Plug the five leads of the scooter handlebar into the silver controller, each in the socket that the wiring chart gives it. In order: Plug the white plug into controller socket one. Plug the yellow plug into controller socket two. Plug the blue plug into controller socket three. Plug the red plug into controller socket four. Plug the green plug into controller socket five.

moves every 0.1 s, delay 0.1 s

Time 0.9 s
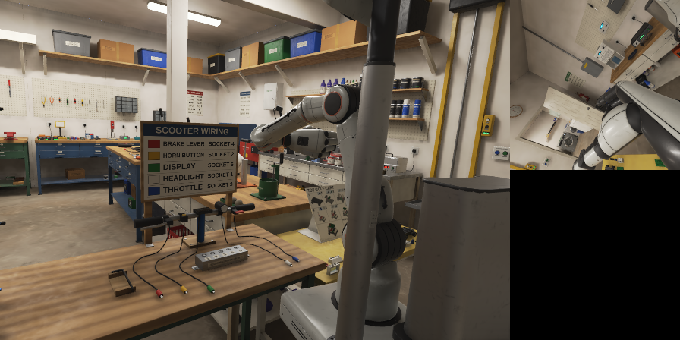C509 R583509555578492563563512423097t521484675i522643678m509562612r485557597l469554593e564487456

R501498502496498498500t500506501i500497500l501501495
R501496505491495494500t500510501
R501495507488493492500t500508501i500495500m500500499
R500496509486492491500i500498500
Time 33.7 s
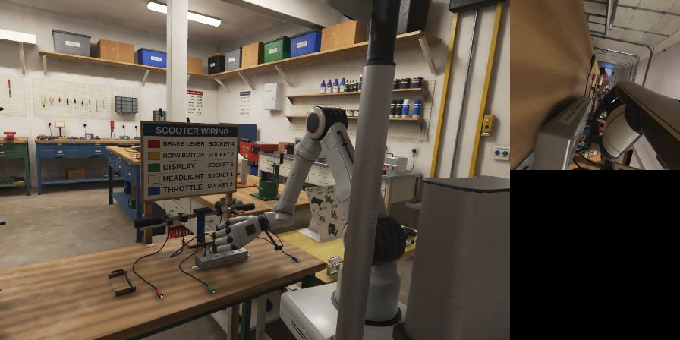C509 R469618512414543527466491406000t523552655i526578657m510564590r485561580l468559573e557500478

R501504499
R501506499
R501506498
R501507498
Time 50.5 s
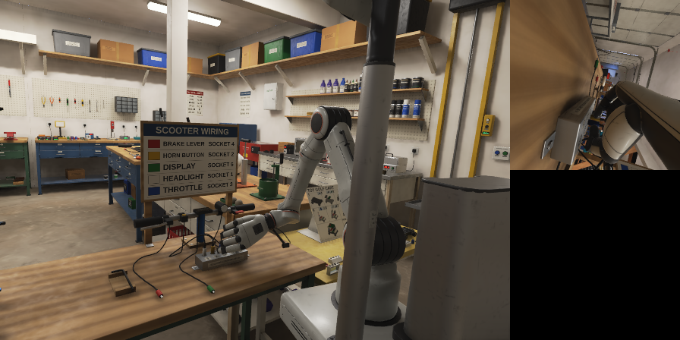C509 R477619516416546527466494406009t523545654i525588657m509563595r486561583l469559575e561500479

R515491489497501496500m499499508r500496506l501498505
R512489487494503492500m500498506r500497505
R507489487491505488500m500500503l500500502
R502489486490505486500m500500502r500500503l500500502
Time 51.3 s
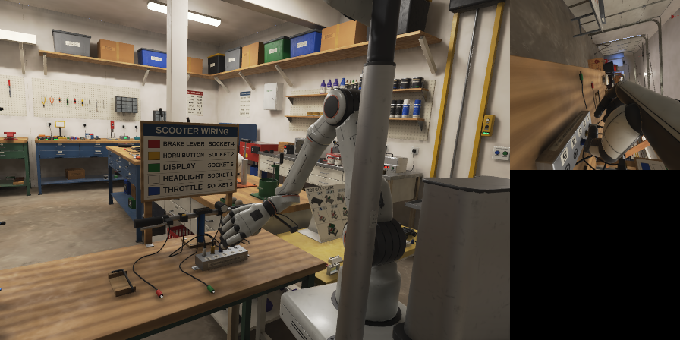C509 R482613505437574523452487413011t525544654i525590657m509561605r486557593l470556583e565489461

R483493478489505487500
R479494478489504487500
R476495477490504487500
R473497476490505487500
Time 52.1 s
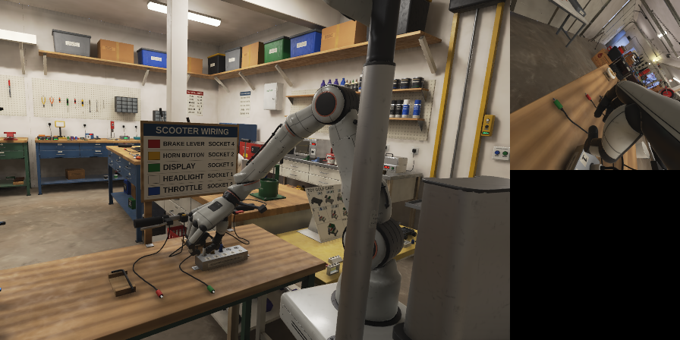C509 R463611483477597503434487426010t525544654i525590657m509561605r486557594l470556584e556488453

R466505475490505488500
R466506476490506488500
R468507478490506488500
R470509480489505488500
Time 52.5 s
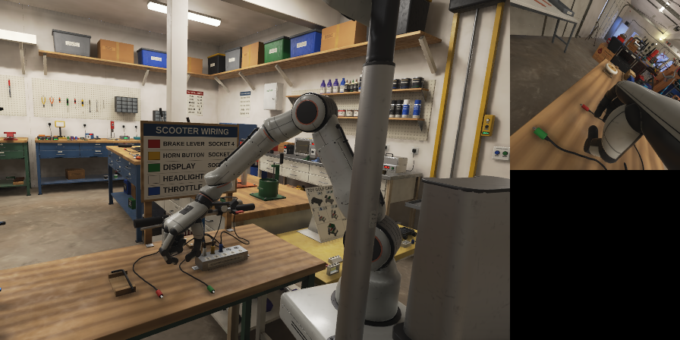C509 R449614471498599490425492434010t525544654i525590657m509561605r486557594l470556584e544494455

R472511482489505488500
R476512485490506488500
R480513487490506488500
R486515491489506488500
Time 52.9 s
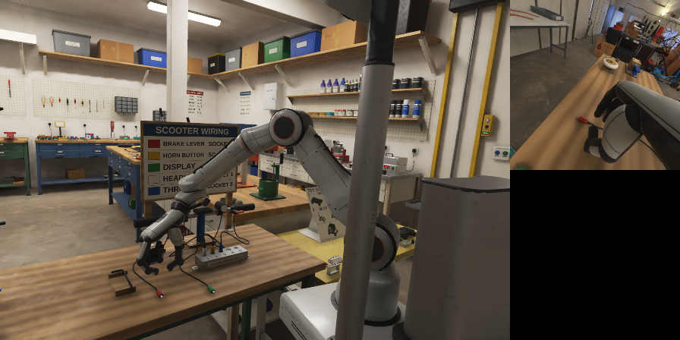C509 R438619463517595475419499441010t525544654i525590657m509561605r486557594l470556584e529504459

R492514495490505489500
R497508498494503493500
R500502499
hold
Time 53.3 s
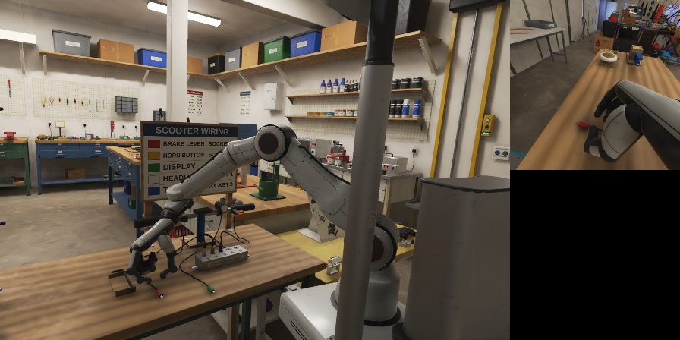C509 R435624460529588463417505445010t525544654i525590657m509561605r486557594l470556584e520515463

hold
R505504495500501501500
R509510489
R510514488500501501500
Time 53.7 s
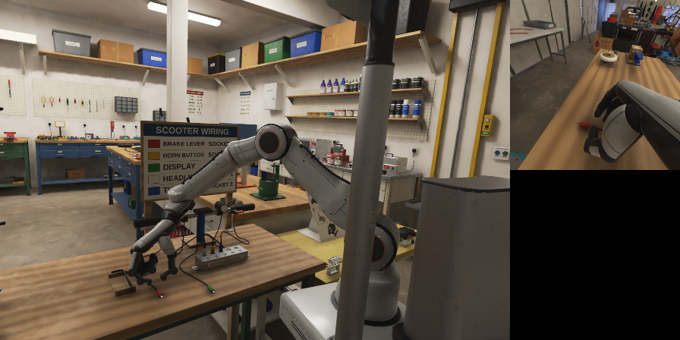C509 R436626458528588463416504446010t525544654i525590657m509561605r486557594l470556584e520515462

R507515491
R504514495
R503510497
R502504499
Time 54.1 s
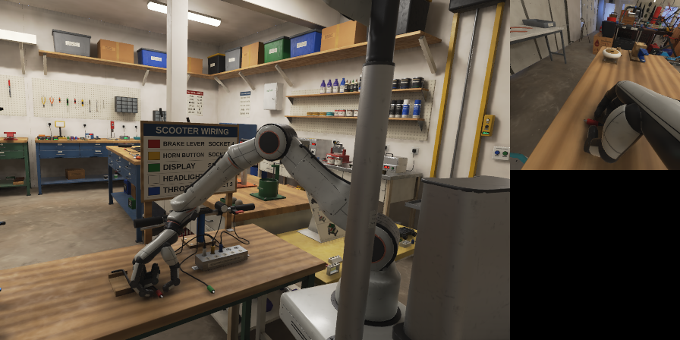C509 R438632455527588462416503446010t525544654i525590657m509561605r486557594l470556584e520515462

hold
hold
Rt500503500i500498500
Rt500505500i500496500
hold
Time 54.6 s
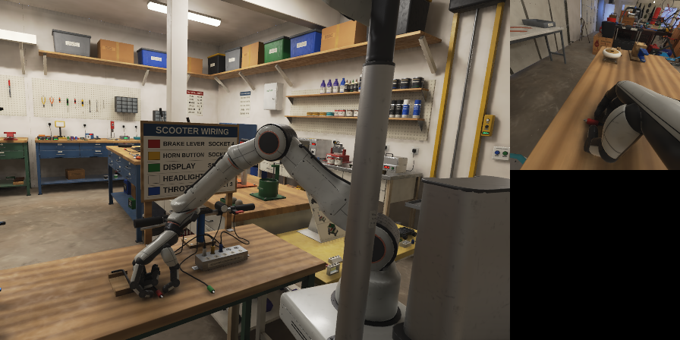C509 R438632455527589462416503447008t525545654i525589656m509561605r486557594l470556584e520515462

Rt500503500i500496501
Rt500502500i500496501
Ri500496501
Rt500503500i501495500
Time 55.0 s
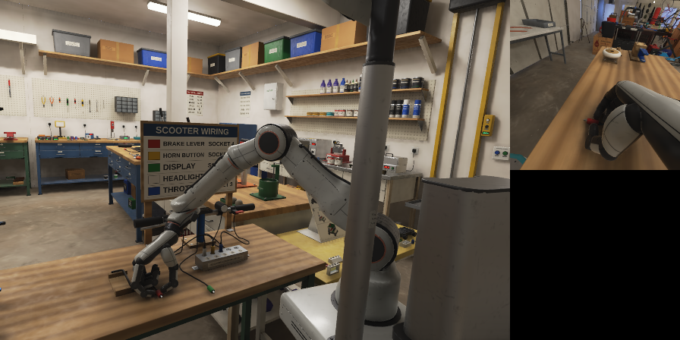C509 R438632455527589462416503447002t525549655i525584656m509561605r486557594l470556584e520515462

Rt500503500i501495500
Rt500504500i501495500
Rt500500499i500499499r500500499
Rt500503498i500498498m500500497r500501497l500500498
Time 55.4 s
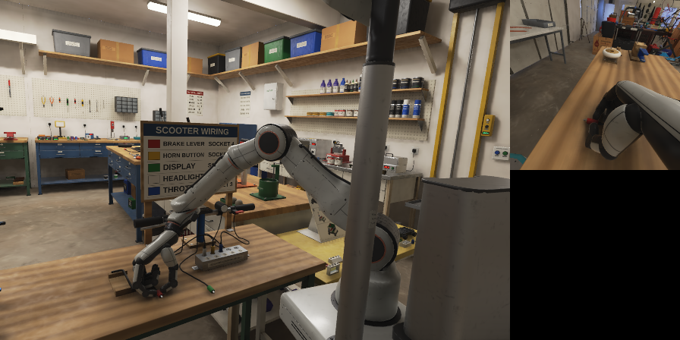C509 R438632455527589462416503447000t525551655i526581657m509561605r486557594l470556584e520515462

Rt500505497i500496497m500500495r500500496l501500496
Rt500505498r500500496l501501496
Ri501495498m500500495r500500496l501501496
Rm500500496r500500496l501501496
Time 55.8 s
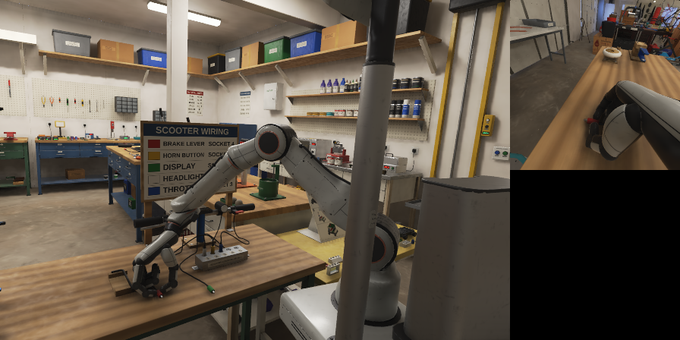C509 R438632455527589462416503446000t524552654i526580656m509562600r486557589l470556580e520515462

Rm500500496r500501496
Rm500500496r499501496l500501497
R501499500m500500496r499501496l500501497
R502495500m500500496r499501496l500501497
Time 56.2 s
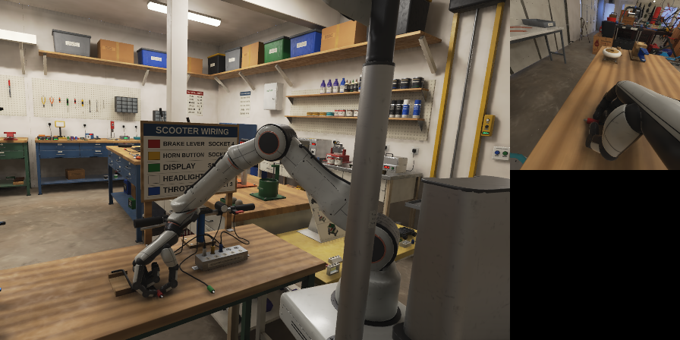C509 R438633455527589462416503447000t525552654i526580656m509562595r486558584l470558576e520515462

R502489500i500496499m500501496l500501497
R504481502501500502500t501502500i500498500r500502498
R507476505502499504500m500501500r500502500l500500501
R511474508506497508500m500500503r500501502
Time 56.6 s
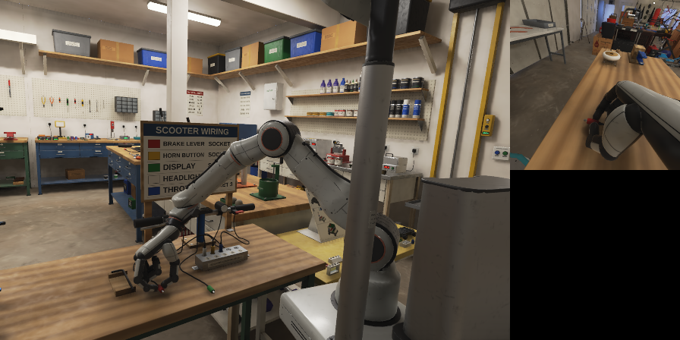C509 R439627456525590463416502446000t525551654i526580657m509563590r486559581l469559573e522512461

R514475511509496511500t500503499l501499502
R518476513510495513500i500497498m500500501l501500501
R521479516510495514500t500504498i500496498m500501499r500501499l501500499
R523481519510495514500m500501497r499501498l500501498
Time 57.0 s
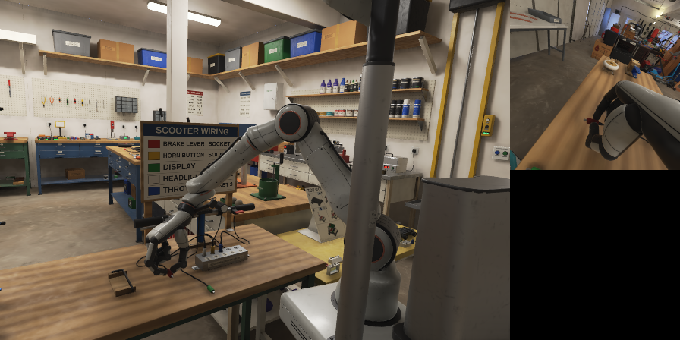C509 R444617462510597476419494441000t525551655i526580657m509563593r486559583l470558575e533501458

R525483521510494513500t501505498i501495498r499501497
R526485523510495513500i501495497
R527487524511495513500t501506498i501494497m500500499r500501498
R528489525511495513500
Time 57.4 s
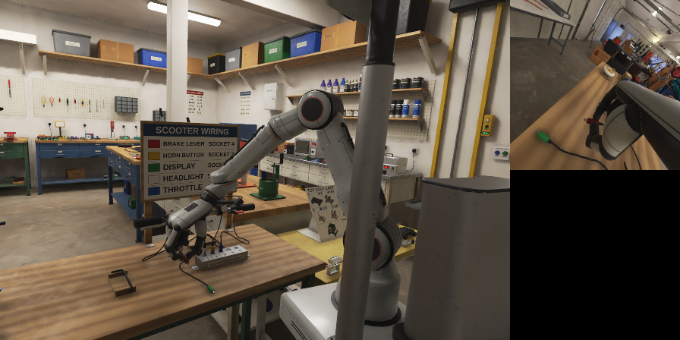C509 R454610473490599491426486434000t525552654i526580656m509564590r485560580l469559573e547492454

R529491527510495513500
R529493528510495513500
R529495529510495513500
R528497529510495513500
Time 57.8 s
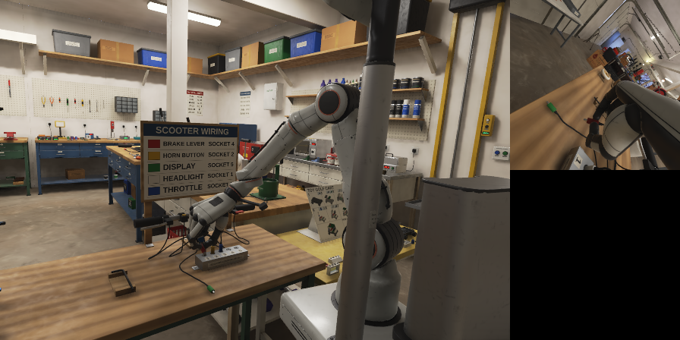C509 R465606486468595505435482427000t525552654i526580656m509564589r486561580l469559573e558487452

R527498529510495513500
R526500529511495513500
R524502528511495513500
R523504527510495513500
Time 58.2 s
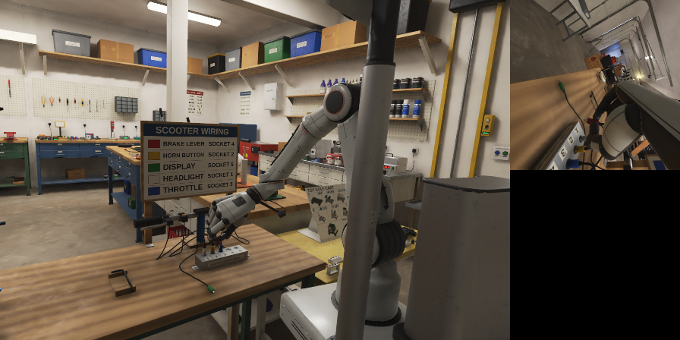C509 R475605500448584516445481419000t525552654i526580656m509564589r486561580l469559573e564486454

R520505527510495513500
R517507526511496513500
R514509524511496513500
R510510521510496514500
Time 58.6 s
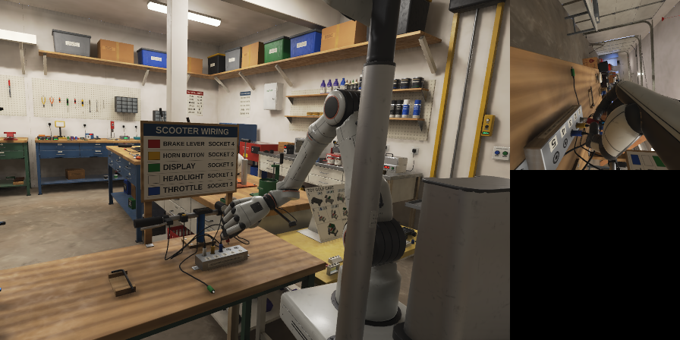C509 R482607512430567523455483413000t525552654i526580656m509564589r486561580l469559573e566489463

R507511519510496514500
R503512517510495513500
R500511513510496512500t500504498i501495498
R499507507506498507500t500503499i501497499
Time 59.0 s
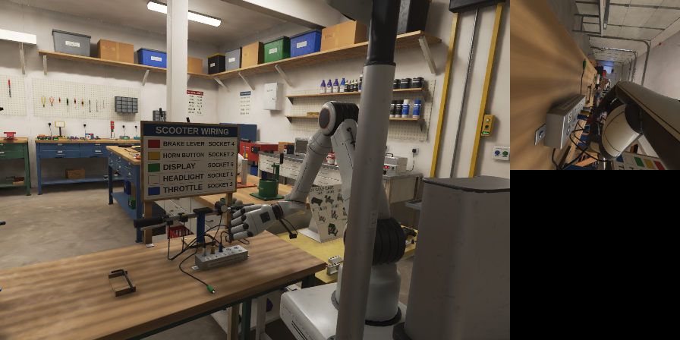C509 R483611521416547525465487407000t525552654i526580656m509563589r486561580l469559573e566497476

R500502502502500502500t500502499m500500502r500500501l501500501
Rm500500503r500499502l501499502
Ri500497499m500499504r500499503l501499503
Rr500499503
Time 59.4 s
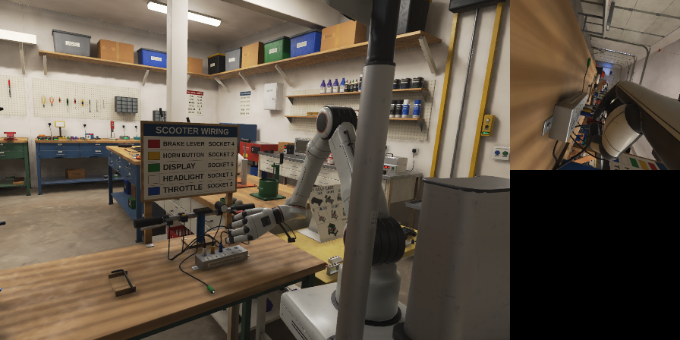C509 R482612522413543527466489407000t525551655i526580657m509563592r486560581l469558574e565500480

R500503498
R500506498500500499500
R500507498
R501505499
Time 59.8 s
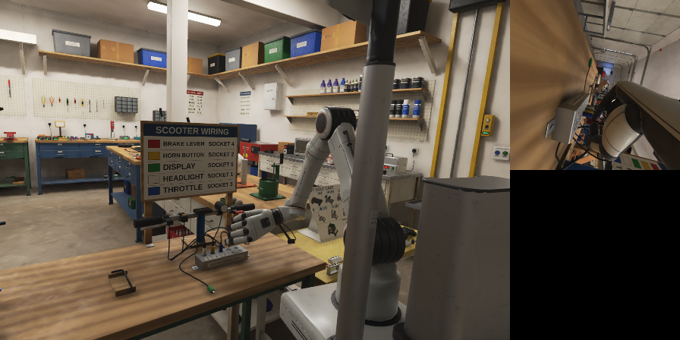C509 R482614522414543527466489407000t525551654i526580657m509562594r486559584l469558576e565500481

R501504499
R501503499
hold
hold
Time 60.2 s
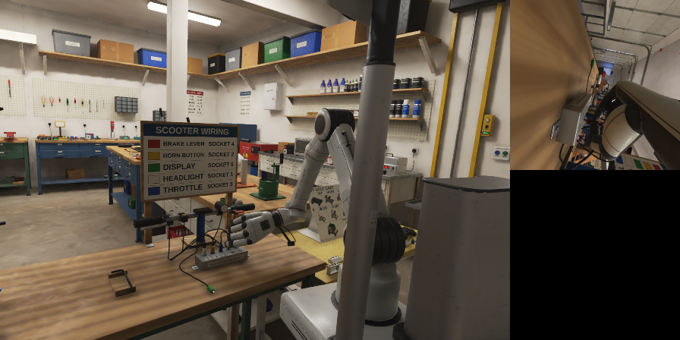C509 R482616522414543527466489407000t524552654i526580657m509562594r486559584l469558576e564501482

hold
hold
R501500500t501503499i501496498m500500502r500500501l501499501
R501501500t501506497i501494496m500500501
R501502499t502509496i502491495m500501499r500500498l500500499
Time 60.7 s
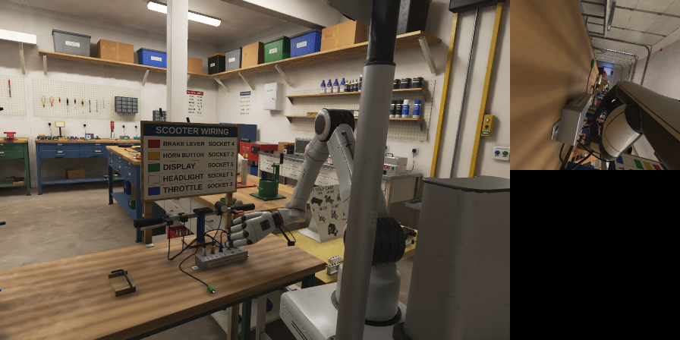C509 R482616522414544527466489407000t525552654i526580657m509562595r486559584l470557576e564501482

Rt502511495i502490494m500501497r500501497l500501498
R502502499t502513494i502488493m500501496r500501496l500501497
R502503499t502515493i502486492l500501498
R502503499t503517492i504484491m500500498r499501498l500501498
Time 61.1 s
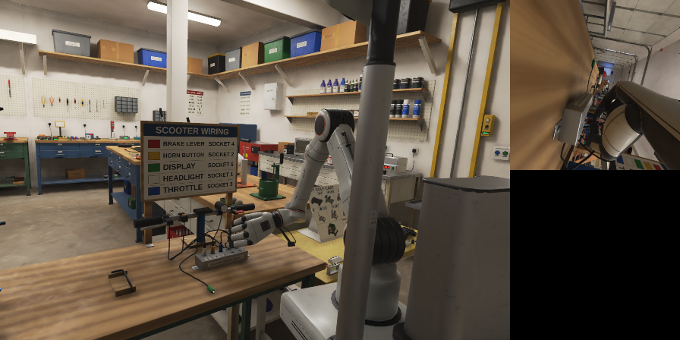C509 R483617522414543527466490407000t524552654i526580657m509564591r486560581l469558574e564502483

Rt504519491i504482489
R501503499t504520490i503480487
Rm500501499r500501499
R501501498t506518491i504482489
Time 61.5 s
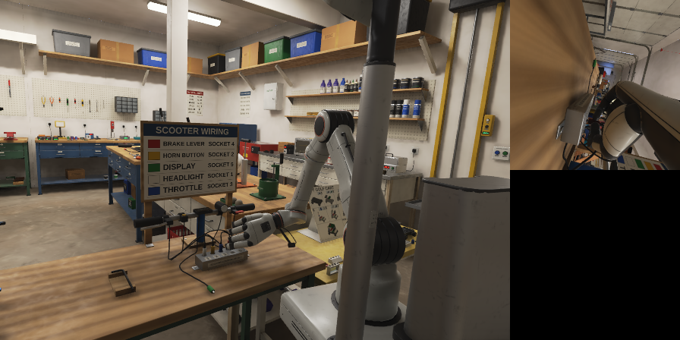C509 R483618522414543527466489407000t522553654i526580657m509563590r485561580l468559572e564502484

Rt506520489i505480487
R500503498
R500504498
R501505498
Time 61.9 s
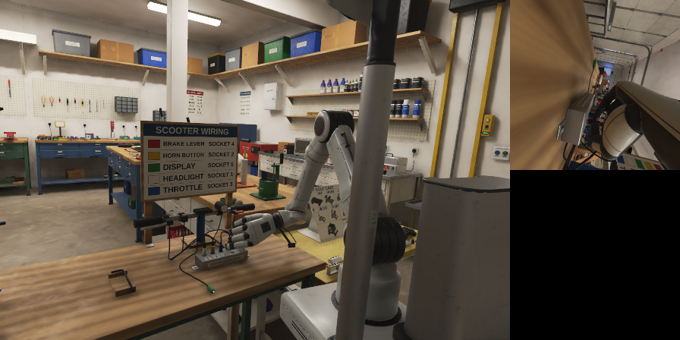C509 R483618522414543527466490407000t522553654i526580657m509564589r486561580l468559572e564502484

R501506498
R500507498
R500507498
R500507498
